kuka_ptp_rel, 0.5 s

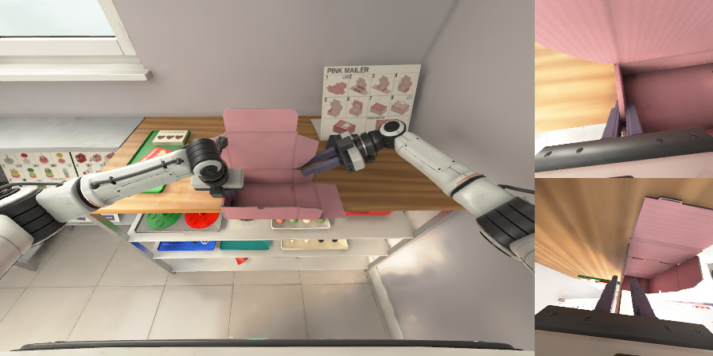R joints 59 37 -58 60 121 -74 95, 572 -126 935, 1 86 -52, -100 0 -2, 30. L joints 64 34 -76 105 52 -87 68, 505 127 868, 31 0 -95, 0 -100 0, 9. Torso joints 389. Base. Head 0 48. Camera 149 0 1356, 67 0 -74, 0 -100 0

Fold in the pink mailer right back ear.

R: PTP_REL {A1 6.97, A2 -0.50, A3 -2.65, A4 -6.83, A5 -6.52, A6 -6.72, A7 1.32}
R: GRIP(0.0)
L: PTP_REL {A1 -0.20, A2 0.34, A3 -0.05, A4 0.98, A5 -0.15, A6 -0.28, A7 0.56}
L: GRIP(0.0)
